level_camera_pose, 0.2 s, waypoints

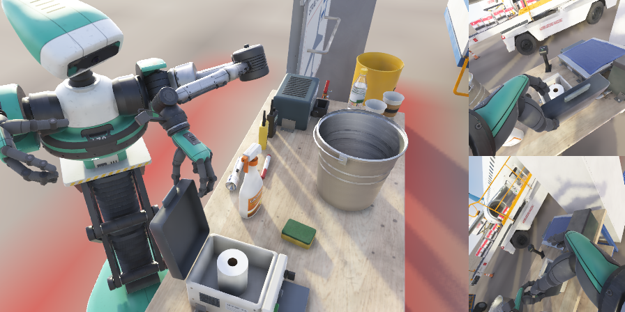R -343 427 545, 97 21 13, 8 24 -97, 96, tips 15 -12 123, 21 106 124, 4 106 125, -13 107 122, -28 104 102. L -109 627 635, -11 93 -36, -88 8 48, 63, tips 15 -7 125, 24 -85 126, 6 -85 125, -10 -40 66, -21 -39 60. Camera 925, 0 64 77, 100 0 0
R414607386597521513508524403096t500500500i500500500m500500500r500500500l500500500 L473657409489593464412508548063t500500500i500500500m500500500r500500500l500500500

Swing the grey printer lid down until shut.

L476655406482590460421511560062t500498500r500500501l500500501
